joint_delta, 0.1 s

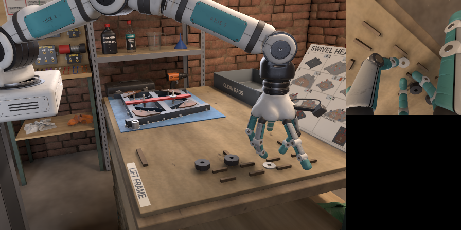R joints 31 63 51 0 65 164, 675 -373 61, 0 -1 -100, -97 26 0, 39, tips 0 -28 146, 111 -36 131, 17 22 146, -16 22 147, -111 -36 131. Torso joints 694. Base. Camera 256 -935 394, 27 91 -33, 95 -30 -4

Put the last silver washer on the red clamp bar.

R501519497505488496499t500500500i502499498m500500500r500500500l497499497 B500500500
